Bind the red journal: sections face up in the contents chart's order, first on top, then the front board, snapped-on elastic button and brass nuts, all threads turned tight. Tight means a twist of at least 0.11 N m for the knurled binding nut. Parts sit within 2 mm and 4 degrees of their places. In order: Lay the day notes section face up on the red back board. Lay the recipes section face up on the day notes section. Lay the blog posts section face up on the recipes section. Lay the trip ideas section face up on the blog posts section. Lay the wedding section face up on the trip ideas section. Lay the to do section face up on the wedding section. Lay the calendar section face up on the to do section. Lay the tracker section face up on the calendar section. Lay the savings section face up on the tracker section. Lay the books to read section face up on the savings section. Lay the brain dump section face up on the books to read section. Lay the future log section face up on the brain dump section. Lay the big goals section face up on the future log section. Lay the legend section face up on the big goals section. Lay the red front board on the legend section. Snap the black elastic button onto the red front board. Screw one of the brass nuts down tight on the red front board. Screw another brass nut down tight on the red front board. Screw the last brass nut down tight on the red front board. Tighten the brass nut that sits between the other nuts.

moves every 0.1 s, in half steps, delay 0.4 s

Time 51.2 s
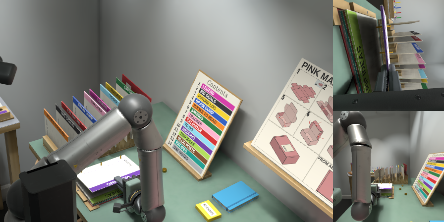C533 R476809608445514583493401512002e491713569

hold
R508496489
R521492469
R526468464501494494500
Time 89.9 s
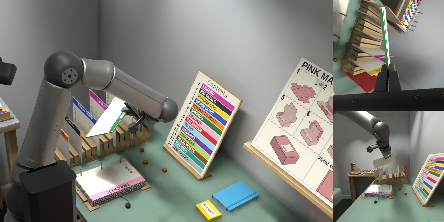C533 R481753626445545570442419507003e444675556

R491608464505524531500
R494612473504520525500
R497610483503514519500
R497596493500510512500
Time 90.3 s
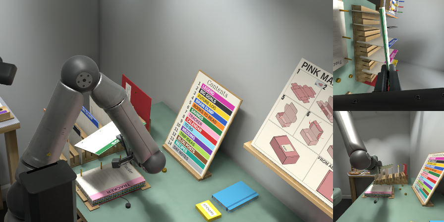C533 R478775612455523587475404512003e460683562

R498568498499506506500
R498538500
R500516500
hold
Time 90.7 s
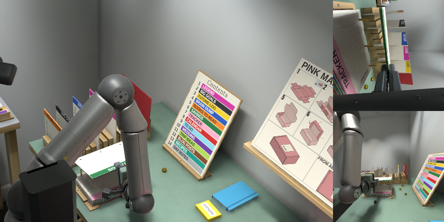C533 R477796608463514592491401511003e478699570

hold
hold
hold
hold
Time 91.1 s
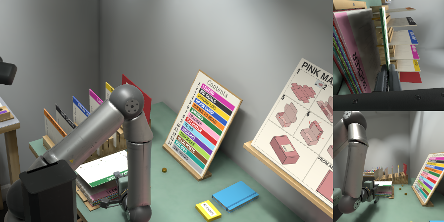C533 R476804608464514592492401512003e485708574

R500500500502500500500
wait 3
R500502500
R502504500
R502508500
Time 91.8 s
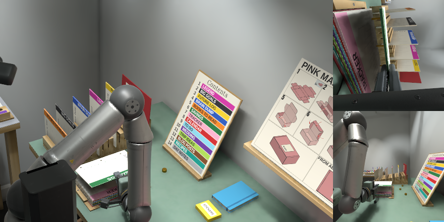C533 R476804608464513592492401511003e485709574

R500510500
R500510500
R500510500
R500510500
R500510500
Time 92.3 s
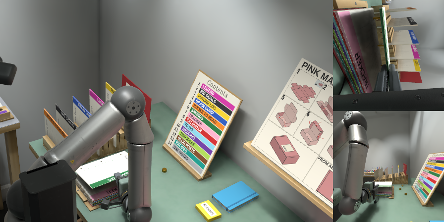C533 R477805608464513592492401511003e486710574

R500510500
R500510500
hold
R500502500
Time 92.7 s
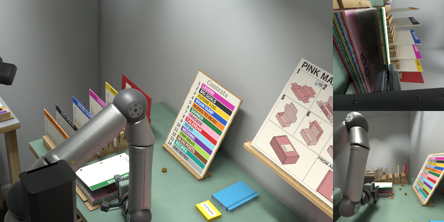C533 R477808608464513592492401511003e487712575

hold
hold
R500500500500500500535
hold
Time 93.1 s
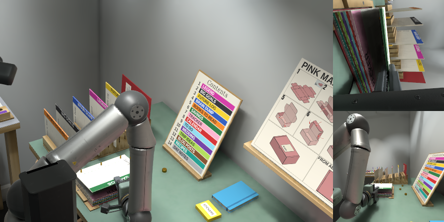C533 R477809608464513592492401511003e488714575

hold
hold
hold
R507496481
R517488458500498500500
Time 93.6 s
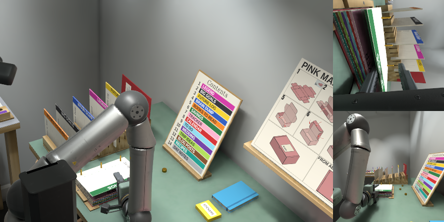C533 R477809608464514592492401512038e488714575

R512458459497492493500
R499424478494486485500
R479406503492476474500
R462406521489468466500
R450416533488462460500
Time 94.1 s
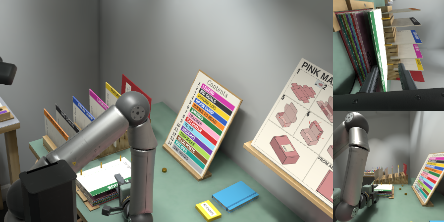C533 R478808603464514592492401511038e489713573

R446426536486460457500
R446436538485460455500
R443444540485458455500
R441452542485458455500
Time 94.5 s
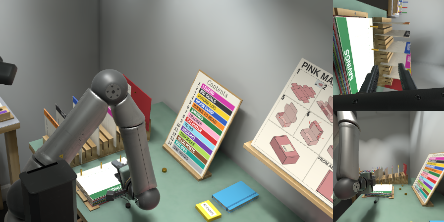C533 R475789603452527584472405515038e469690567

R443460544487458455500
R443466544487456455500
R442472546485456453500
R442480546485458453500
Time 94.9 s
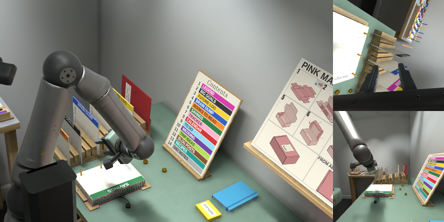C533 R462775611443554562438423510038e441674555

R442486548485458453500
R443490552483456453500
R441494554483456453500
R440502560485458455500
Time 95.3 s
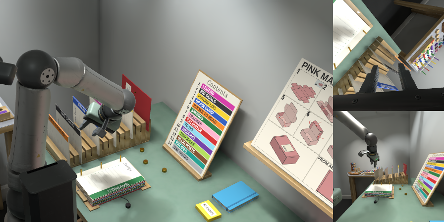C533 R449767621451579536414450492038e428670544

R442510564486460457500
R450516559491470468500
R462518549493482479500
R480514527498490490500
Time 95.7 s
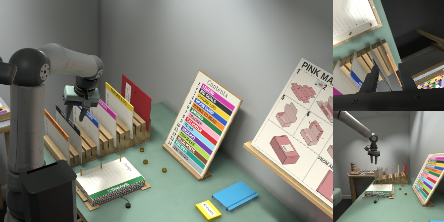C533 R436764633475596512408480466038e424670548

R492506511
hold
hold
R489512519500500500475
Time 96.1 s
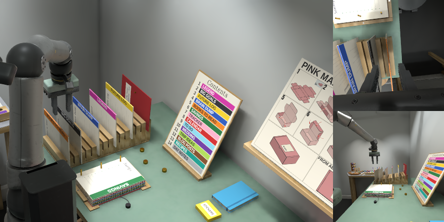C533 R425767646499600500416499446038e419674562

R476526537
R471554542
R476576535
R486576522
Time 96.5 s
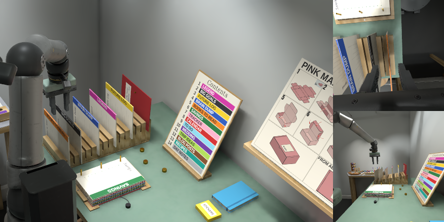C533 R424768647500600500417500445038e419674564

R495564509
R498550500
R500538500
R500520500
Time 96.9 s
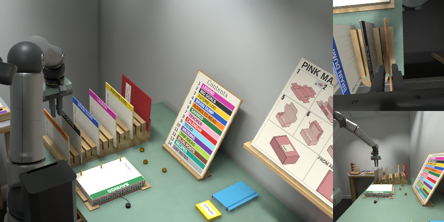C533 R419779655500600500417500445013e417679575

R500506500
hold
hold
R500500500500500500487
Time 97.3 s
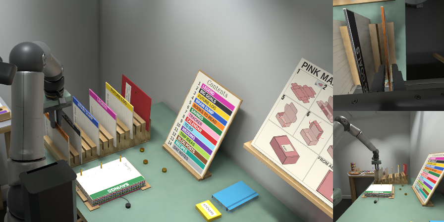C533 R418791656500600500417500445013e416682581

hold
hold
hold
R502484500
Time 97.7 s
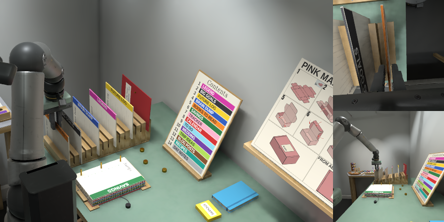C533 R418792656500600500417500445010e416683581

R502456498
R505424491
R511396483
R518382472
R528384460
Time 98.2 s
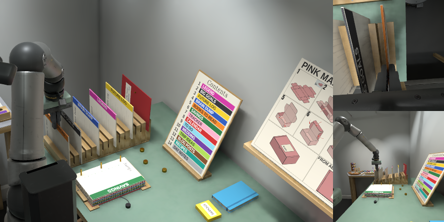C533 R418789656500600500417500445002e416681579

R539398443499502504500
R549414431499508508500
R558438424502516516500
R562466427505526531500
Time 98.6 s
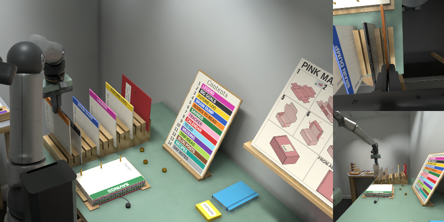C533 R421769653500600501417501445002e418676569

R563490435508534542500
R559506446509538548500
R555516456509540550500
R554520464510542550500
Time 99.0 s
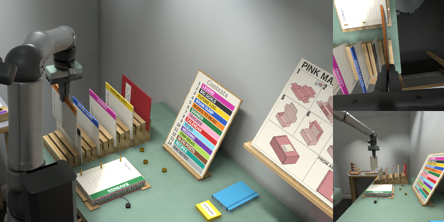C533 R431750638493600502413495450002e421670550

R552524467511542548500
R552528467509542550500
R551532469509542550500
R553536472509542550500
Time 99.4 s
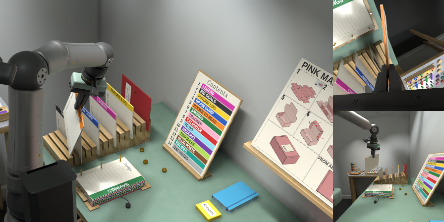C533 R444750625461591515410466474002e425669541

R553542470509540548500
R553550472511540548500
R551558473511540548500
R550570475509538546500
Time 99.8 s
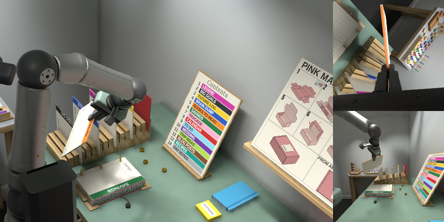C533 R456757618439569539425434498002e431670547

R543584480508534542500
R535600485507530535500
R524608491506524529500
R513610496503516521500e603598528
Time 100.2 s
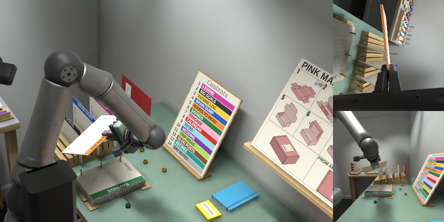C533 R467767612434540564457411511002e447677561

R506592499500510512500e582578505
R502560498e548552501
R500534500500500500500
R500512502500500500500
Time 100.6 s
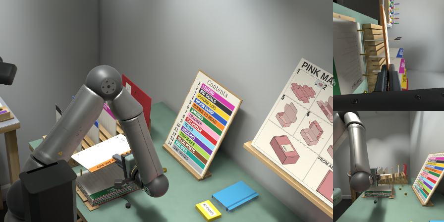C533 R475789608443518580486402512002e472697575

hold
hold
R500500500
hold
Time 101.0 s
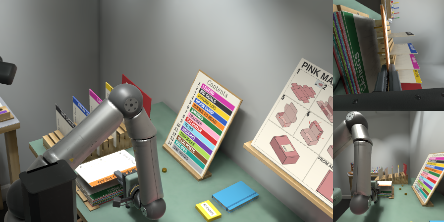C533 R476804608445514583492401512002e484710577

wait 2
R500500500
R500504500
R500508500
R500510500
R500510500
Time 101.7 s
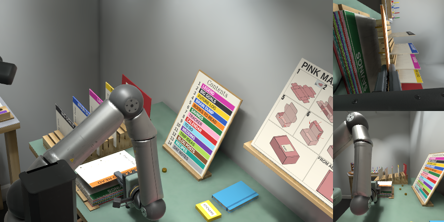C533 R476804608446514583492401512002e484710577

R500510500
R500510500
R500510500
R500510500
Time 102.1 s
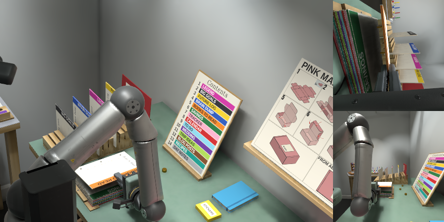C533 R476806608446514583492401512002e485711577

R500510500
R500506500
R500502500
hold
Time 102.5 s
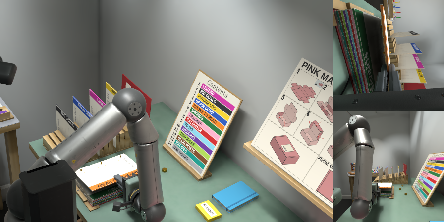C533 R476808608446514583492401512002e486713578

hold
R500500500502500500529
hold
R500500500500500500500
hold
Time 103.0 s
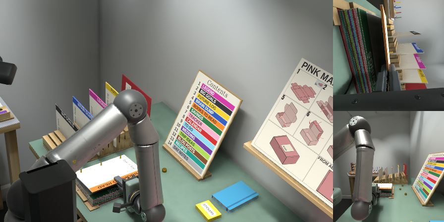C533 R476809608446514583492401512002e487715578

R508498489
R521494469
R524470463499496496500e505468452
R514436476498490488500e474426447
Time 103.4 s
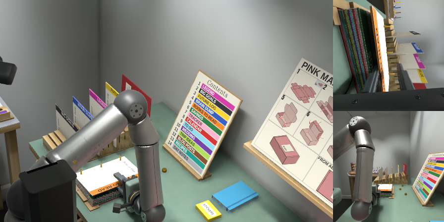C533 R476809608446514583492401511031e487715578

R501412496495482479500
R484406522492474470500
R474410540494468463500
R468416548492466458500
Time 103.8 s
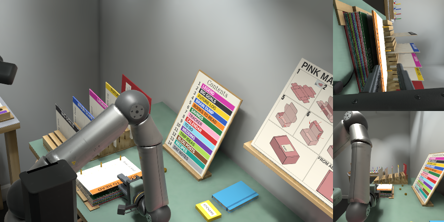C533 R480804603444516581489401512031e489712573

R470426552491464456500
R469436556491462456500
R469444560491462454500
R469450560491462454500
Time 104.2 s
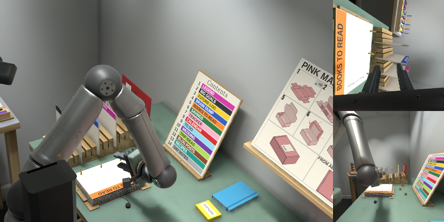C533 R476784608435535567463408512031e469690567

R469456560491460454500
R468464564491460452500
R468470566491460452500
R469476568491460452500
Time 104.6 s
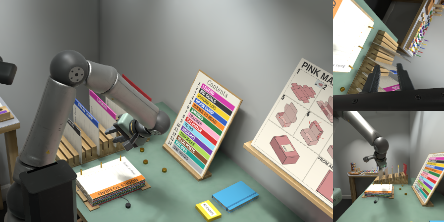C533 R469770621436563544431428503031e447677562

R471484570491460452500
R467488572491462452500
R466494578491462454500
R463502583491462456500
